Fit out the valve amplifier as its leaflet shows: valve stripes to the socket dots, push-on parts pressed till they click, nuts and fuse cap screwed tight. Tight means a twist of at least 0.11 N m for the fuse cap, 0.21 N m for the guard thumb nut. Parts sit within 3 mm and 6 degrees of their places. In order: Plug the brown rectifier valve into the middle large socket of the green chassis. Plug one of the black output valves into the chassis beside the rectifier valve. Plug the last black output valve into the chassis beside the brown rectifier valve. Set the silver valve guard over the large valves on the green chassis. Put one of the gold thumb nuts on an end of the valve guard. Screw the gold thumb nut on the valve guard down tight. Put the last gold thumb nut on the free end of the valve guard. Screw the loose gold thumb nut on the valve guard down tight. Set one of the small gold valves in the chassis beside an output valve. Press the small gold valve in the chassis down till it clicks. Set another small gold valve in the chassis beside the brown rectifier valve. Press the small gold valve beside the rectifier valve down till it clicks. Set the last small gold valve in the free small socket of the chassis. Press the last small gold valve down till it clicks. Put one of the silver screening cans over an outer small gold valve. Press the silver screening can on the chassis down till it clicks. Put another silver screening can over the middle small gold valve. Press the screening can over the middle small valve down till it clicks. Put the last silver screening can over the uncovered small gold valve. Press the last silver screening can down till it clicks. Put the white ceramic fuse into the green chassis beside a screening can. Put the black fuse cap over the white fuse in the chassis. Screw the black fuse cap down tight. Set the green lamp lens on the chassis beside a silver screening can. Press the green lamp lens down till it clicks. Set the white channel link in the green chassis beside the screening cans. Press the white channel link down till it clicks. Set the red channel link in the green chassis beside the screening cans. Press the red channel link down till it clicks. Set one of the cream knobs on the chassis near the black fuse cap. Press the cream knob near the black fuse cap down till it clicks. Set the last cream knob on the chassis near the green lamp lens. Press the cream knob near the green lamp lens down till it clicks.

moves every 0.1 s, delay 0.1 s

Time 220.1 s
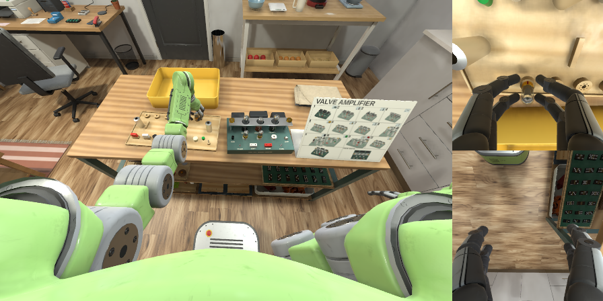C559 R652650272500600500502500600126t518426647i518574647m482574647r482426647e582613252 L460658406502598518400500510024t519520646i518480647m482479646r482520646e455607319

Lt500494498i500510497m500509497r500490497
Lt500499500i500502500m500502500r500498500
Lt500496499i500507498m500506498r500494498
Lt500492497i500512495m500514495r500485495
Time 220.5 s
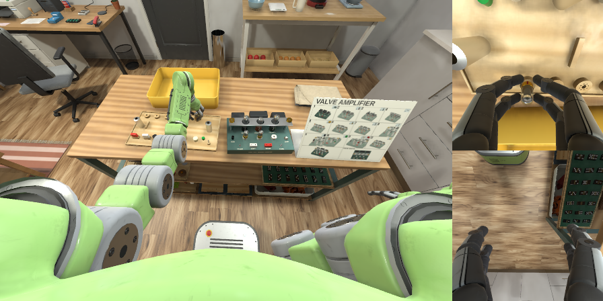C559 R652650272500600500502500600126t518426647i518574647m482574647r482426647e582613252 L460658406502598518400500510014t519516646i518486646m482481646r482518646e455607319

Lt500488495i500517492m500520492r500480492
Lt500503502i500494502m500501501r500500501
Lm500501501
L499498499t500508503
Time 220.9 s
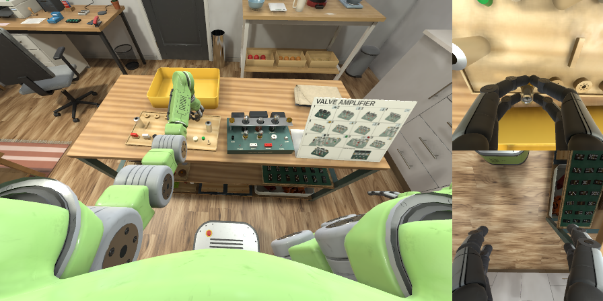C559 R652650272500600500502500600126t518426647i518574647m482574647r482426647e582613252 L460658406502598518400500510003t519511645i518492643m482482646r482517647e455607319

L499496498
L499492499m500503500
L499486499r500498499
L499480499
